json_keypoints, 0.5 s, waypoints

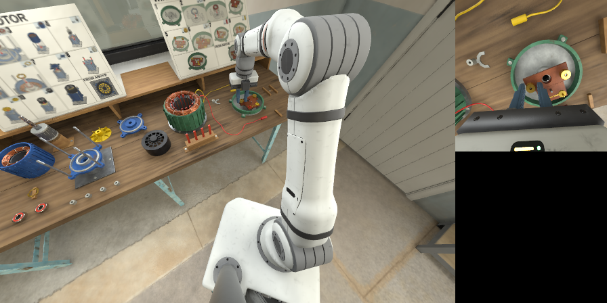R 570 277 849, 0 -1 -100, 47 -88 1, 25. Camera -10 170 1316, 51 16 -84, 29 -96 0
{"arm": {"points": [570.7, 278.2, 969.3, 559.9, 296.8, 849.1, 580.9, 257.3, 849.4]}}

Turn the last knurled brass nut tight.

{"arm": {"points": [571.0, 278.6, 969.7, 548.4, 276.0, 849.8, 593.0, 278.9, 849.7]}}
